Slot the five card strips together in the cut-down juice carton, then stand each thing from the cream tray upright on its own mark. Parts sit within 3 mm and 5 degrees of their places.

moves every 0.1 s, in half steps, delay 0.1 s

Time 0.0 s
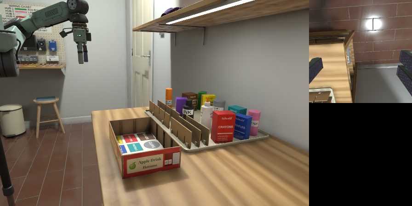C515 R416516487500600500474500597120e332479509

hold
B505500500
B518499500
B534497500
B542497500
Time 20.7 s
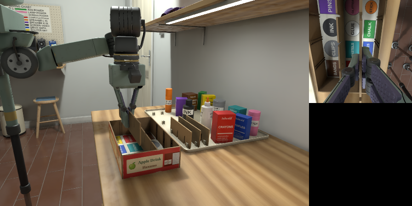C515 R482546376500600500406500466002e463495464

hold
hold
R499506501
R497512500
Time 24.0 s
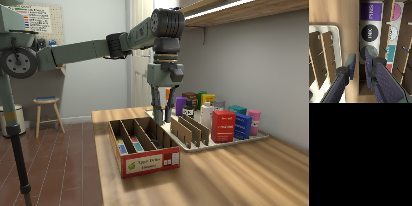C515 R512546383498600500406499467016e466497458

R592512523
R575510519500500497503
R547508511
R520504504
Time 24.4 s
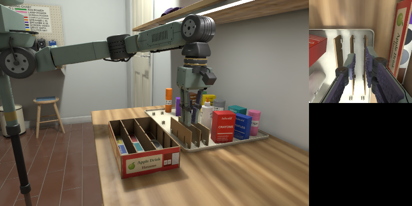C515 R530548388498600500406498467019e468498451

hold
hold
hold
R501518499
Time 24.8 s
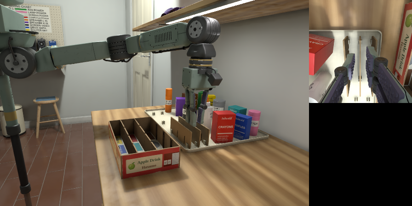C515 R532548388499600500406499467019e468498451

R501536499
R501546499
R500544500
R500538500
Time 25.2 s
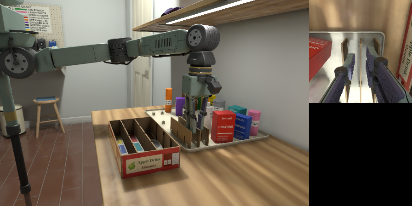C515 R532555388500600500406500467019e468501451

R500526500501500499480
R500516500
hold
R500502500
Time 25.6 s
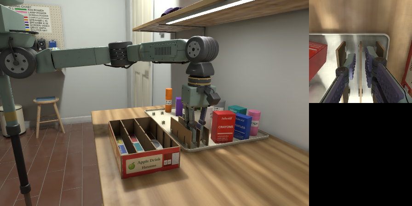C515 R532561388500600501406500467010e468504452

hold
hold
hold
hold
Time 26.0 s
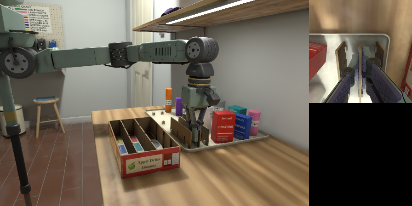C515 R532561388500600501406500467002e468504452

R500476500
R499452499499498499500
R496432496500492500500
R491430492500486500500
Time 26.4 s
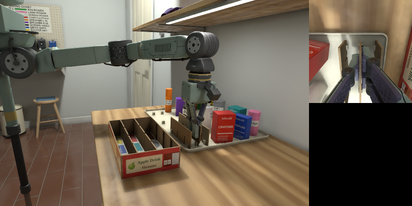C515 R532554388501600500406501466002e468500451

R484448488500476500500
R481470485500468500500
R480482483501464501500e499496496
R478484482500464503500
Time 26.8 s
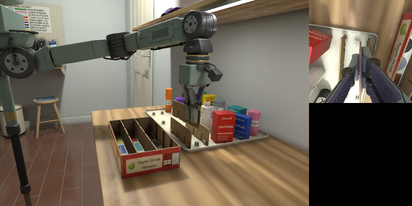C515 R528544385501600500415501448002e467496450

R478486482499464501500
R477484483500464500500
R477486483500466500500
R478486482500464500500
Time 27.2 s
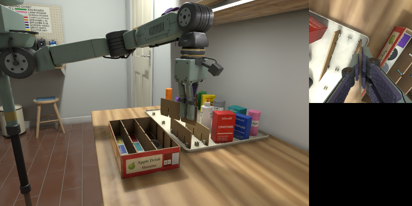C515 R523541381500600500432500427002e467494450

R480486483500464500500
R478486482501466501500
R478488482500466503500
R478490482500464500500
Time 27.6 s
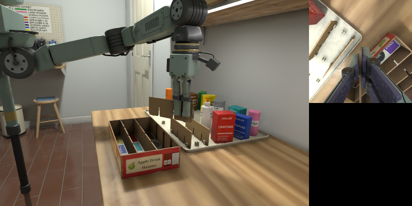C515 R519538378500600500450500413002e467492449

R480490483500464500500
R477490483500464500500
R477492483500466500500
R478494482500464500500
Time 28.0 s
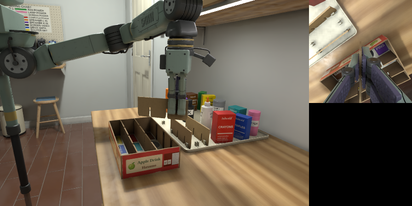C515 R514536374500600500479500402002e466489448

R480496483499464501500
R480500483499464501500
R478504482500464500500
R478508482500464500500
